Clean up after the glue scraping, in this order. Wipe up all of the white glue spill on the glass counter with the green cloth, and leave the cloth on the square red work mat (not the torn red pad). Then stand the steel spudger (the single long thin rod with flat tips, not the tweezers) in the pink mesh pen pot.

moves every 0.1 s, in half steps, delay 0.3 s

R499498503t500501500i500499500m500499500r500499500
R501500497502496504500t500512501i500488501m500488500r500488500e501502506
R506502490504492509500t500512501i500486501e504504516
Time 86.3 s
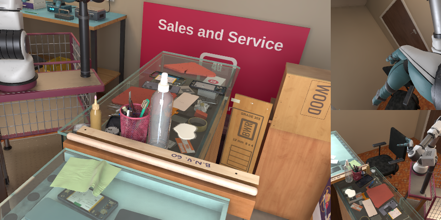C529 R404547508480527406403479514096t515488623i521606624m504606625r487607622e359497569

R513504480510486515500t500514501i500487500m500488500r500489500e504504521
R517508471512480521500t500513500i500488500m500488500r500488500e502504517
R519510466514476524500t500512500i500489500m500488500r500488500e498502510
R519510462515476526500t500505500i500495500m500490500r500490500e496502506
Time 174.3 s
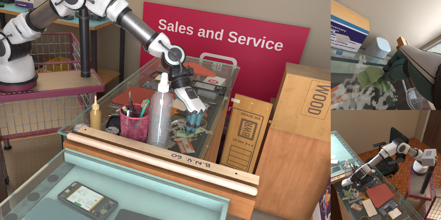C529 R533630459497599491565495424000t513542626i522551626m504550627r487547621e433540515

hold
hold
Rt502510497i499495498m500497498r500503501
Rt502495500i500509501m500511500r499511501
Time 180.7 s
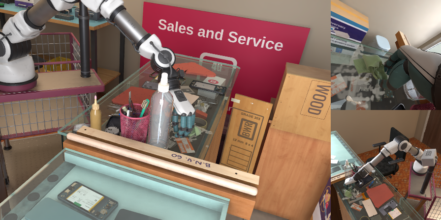C529 R525632459497599490565495424019t515528624i521562625m504562625r487557622e430535516

Rt500504500i500495500m500495500r500494500
Rt500505500i500495500m500495500r500495500
Rt500505500i500494500m500495500
Rt500505500i500494499m500495500
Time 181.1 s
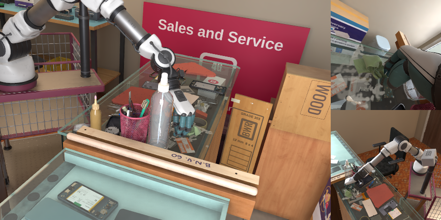C529 R525632459497599490565495424008t515533624i521556626m504556625r487550622e430535516

Rt500505500i500493498m500495500
Rt500505500m500495500
Rt500507500i500496499
Rt500505498i500497499m500499499
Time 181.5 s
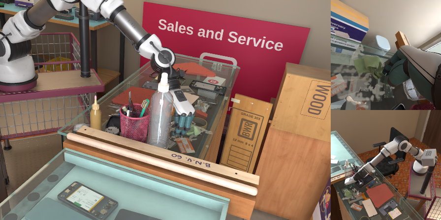C529 R525632459497599490565495424000t515537625i521551626m504550626r487547621e430535516

Rt501511497i499494498m500497498
Rt501515495i499491497m500495498
Rt502517495i499491497
Rm501495498
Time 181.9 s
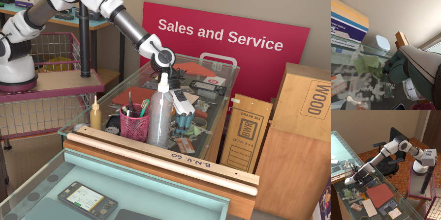C529 R525632459497599491565495424000t515537625i521550625m504548625r487547621e430535516

hold
hold
R502482504
R505466506
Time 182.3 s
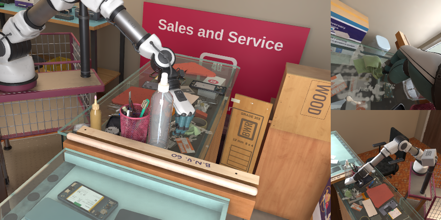C529 R525632459497599490565495424000t515538626i522550626m504547626r487547621e430535516

R505456506
R505456506
R508450507
R512444510
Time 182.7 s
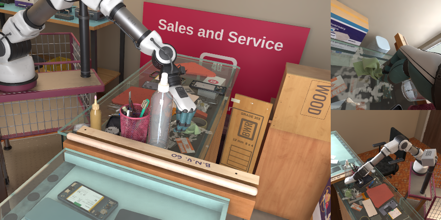C529 R526627460497599490565495424000t515538626i522550626m504547626r487547621e428533516

R512440512
R512440512
R512444510
R511450508
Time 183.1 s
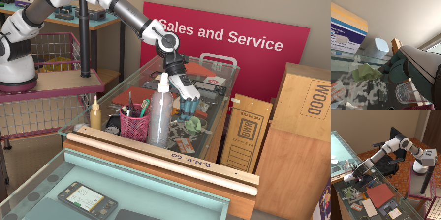C529 R529616461497599490565495424000t515538626i522550626m504547626r487547621e426531516

R506468508
hold
hold
hold
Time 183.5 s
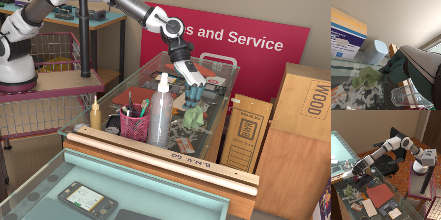C529 R531607463497599490565495424000t515538626i522550626m504547626r487547621e425530517

hold
hold
R499498503
R500510518
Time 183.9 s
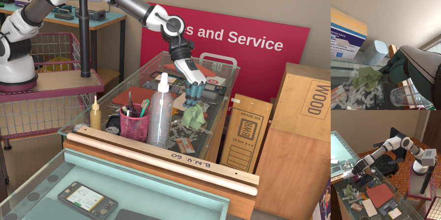C529 R531607463497599490565495424000t515538626i522550626m504547626r487547621e425530517

R501524533
R503534543e509502513
R503536543
R504534540
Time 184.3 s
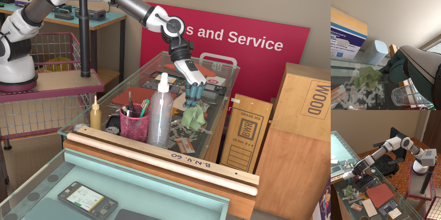C529 R531610466497599490565495424000t515538626i522550626m504547626r487547621e426530519

R505528533
R504528527
R504528525
R504530525
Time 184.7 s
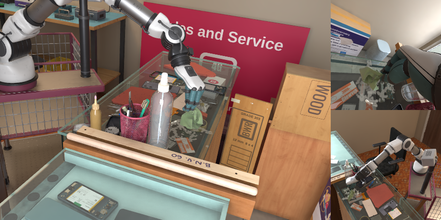C529 R533618474497599490565495424000t515538626i522550626m504547626r487547621e428531522

R504530527
R504530525
R504526525
R508524525
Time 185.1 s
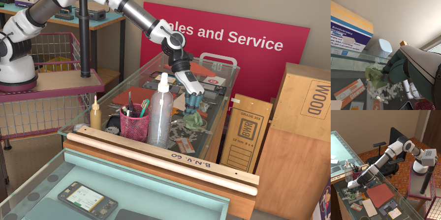C529 R534624479497599491565495424000t515538626i522550626m504547626r487547621e431533525

R512520525
R516514523
R519506520
R524504513
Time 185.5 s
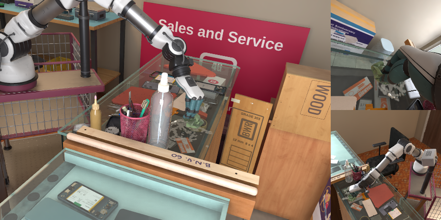C529 R536630484497599491565495424000t515538626i522550626m504547626r487547621e434536528

R530504505
R530500497
R528500488
R524498481
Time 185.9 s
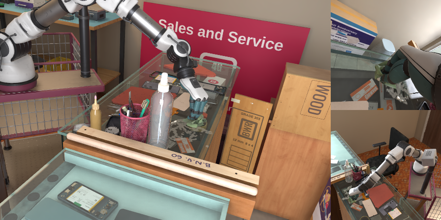C529 R541632486497599490565495424000t515538626i522550625m504547626r487547621e438540529

R519498475
R510498471
R504500467
R499498467
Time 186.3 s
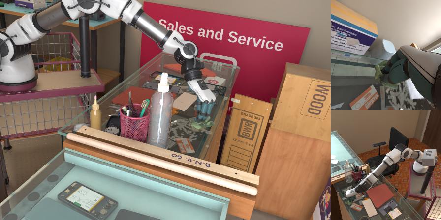C529 R546632483496599491565495424000t515538626i522550625m504547626r487547621e441546526

R498498465
R495498467
R491498469
R487498469
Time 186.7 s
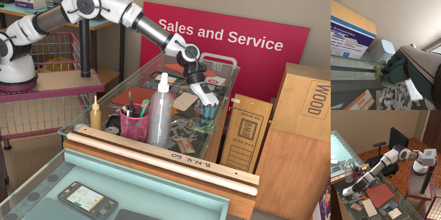C529 R547632476497599491565495424000t515538626i522550625m504547626r487547621e441548522

R485498470
R481498471
R479498470
R479498470
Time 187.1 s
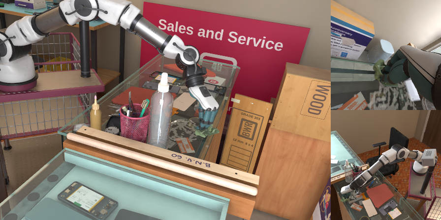C529 R545632469497599491565495424000t515538626i522550625m504547626r487547621e440548518

R480498472
R480498474
R480498474
R486498485
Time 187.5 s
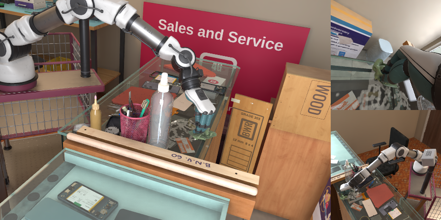C529 R542632463497599491565495424000t515538626i522550625m504547626r487547621e438547515

hold
hold
hold
hold
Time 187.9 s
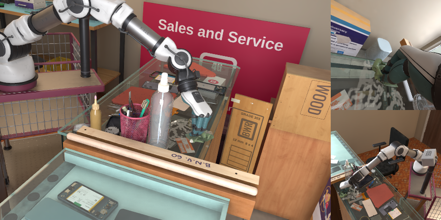C529 R539632460497600491565495424000t515538626i522550625m504547626r487547621e436546513

hold
hold
hold
hold
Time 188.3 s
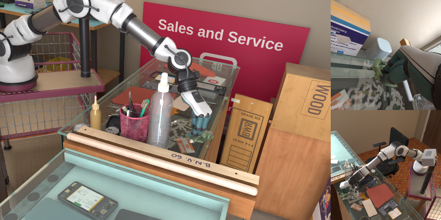C529 R539632460497599491565495424000t515538626i522550625m504547626r487547621e437546513

hold
R496486502503508496500
R495470503506516490500
R494452505509524487500
